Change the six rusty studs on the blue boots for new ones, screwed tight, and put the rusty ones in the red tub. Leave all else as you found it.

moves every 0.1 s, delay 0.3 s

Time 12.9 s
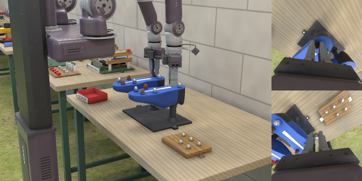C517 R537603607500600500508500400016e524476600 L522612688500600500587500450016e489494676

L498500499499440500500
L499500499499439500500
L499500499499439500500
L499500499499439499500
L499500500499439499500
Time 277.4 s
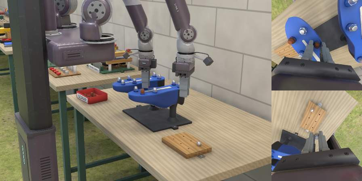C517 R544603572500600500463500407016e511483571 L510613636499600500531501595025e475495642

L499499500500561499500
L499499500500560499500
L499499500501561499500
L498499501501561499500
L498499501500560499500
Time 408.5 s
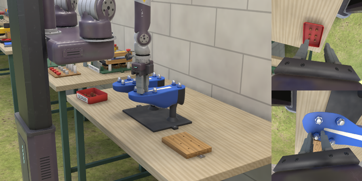C517 R506613617500600500559500581027e501486610 L439607716500600500419500442050e435481703

R500463497501500500523
R503456491
R507453484
R513458474
R519468463
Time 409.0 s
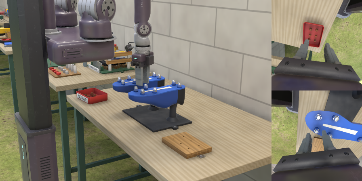C517 R507602616500600501559499581049e500477608 L439607716500600500419500442050e435481703

R521480457
R519490458
R515496466
R510499476
R505501485
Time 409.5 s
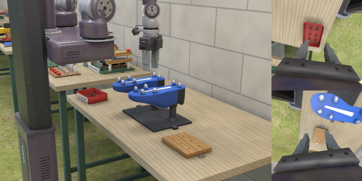C517 R515584601500600501559499581050e505458596 L439607716500600500419500442050e435481703

hold
hold
hold
hold
hold
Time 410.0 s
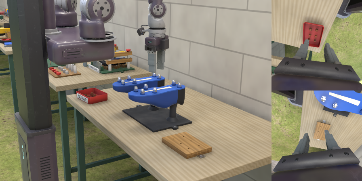C517 R520583593500600501559500581050e510457588 L439607716500600500419500442050e435481703

hold
hold
hold
hold
hold
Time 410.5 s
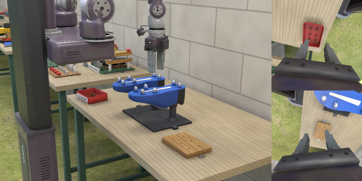C517 R519584593500600500559500581050e510457588 L439607716500600500419500442050e435481703

hold
hold
hold
hold
hold
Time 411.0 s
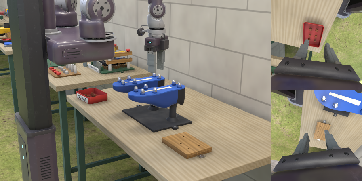C517 R519584593500600500559500581050e510457588 L439607716500600500419500442050e435481703

done
